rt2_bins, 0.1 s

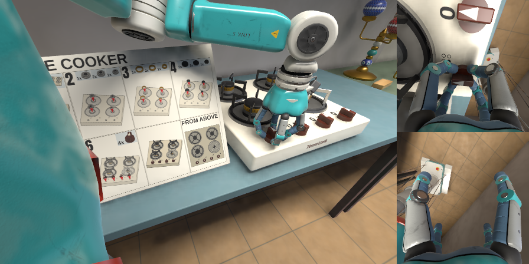R 301 -368 348, 1 1 -100, -49 -87 -1, 126, tips 0 -73 123, 72 0 123, 0 72 123, -72 0 123. L 471 208 78, 0 -1 -100, 60 -80 1, 26, tips 0 18 121, 20 0 120, 0 -21 122, -20 0 120. Base. Head 52 38. Camera 127 67 339, 49 62 -61, 78 -62 0

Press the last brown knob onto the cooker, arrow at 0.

0 128 128 128 128 128 128 0 128 128 128 128 128 128 128 128 128 128 128 128 128 128 132 128 128 128 231 128 128 128 128 128 128 128 128 128 128 128 128 128 128 128 128 128
